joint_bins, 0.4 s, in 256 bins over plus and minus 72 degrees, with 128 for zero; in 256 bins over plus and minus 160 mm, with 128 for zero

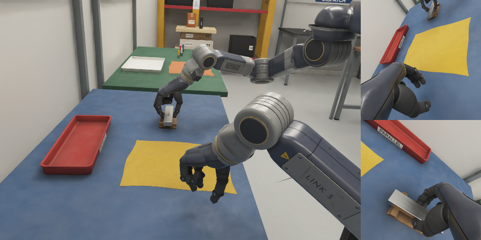R joints 60 64 -79 97 47 -71 30, 550 -272 881, -1 0 -100, 100 3 -1, 25, tips 15 26 124, 24 66 126, 6 66 125, -10 40 63, -21 39 57. L joints 65 53 -69 112 70 -83 -15, 439 187 911, 0 -1 -100, -66 75 0, 35, tips 15 -22 124, 24 -72 126, 6 -72 125, -10 -40 66, -21 -39 60. Torso joints 529. Base. Camera 490 661 1279, 2 -91 -41, -100 -4 5

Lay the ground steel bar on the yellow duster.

125 135 137 130 136 119 128 27 128 128 128 128 128 128 128 128 128 128 128 126 128 128 126 128 128 128 128 128 128 128 94 128 128 128 128 128 128 128 128 128 128 128 128 128 128 128 128 128 128 128
